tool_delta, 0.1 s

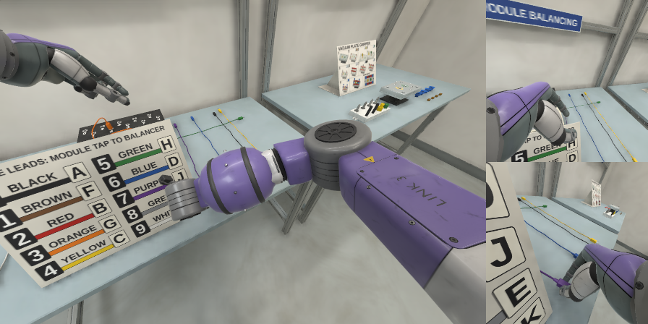R -95 474 301, -20 96 17, 66 0 75, 1, tips 14 35 125, 16 58 126, 7 44 64, -10 41 57. L -240 142 323, 56 77 31, 48 0 -88, 16, tips 15 -25 124, 15 -69 126, 6 -44 74, -10 -40 66. Base. Head 0 46. Camera 510, 0 72 70, 100 0 0

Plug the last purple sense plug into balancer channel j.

R515508459499504493499t502508498i501492498m500501500r500502500 L501494507497500503500t500500500i500500500m500500500r500499499 B500500500
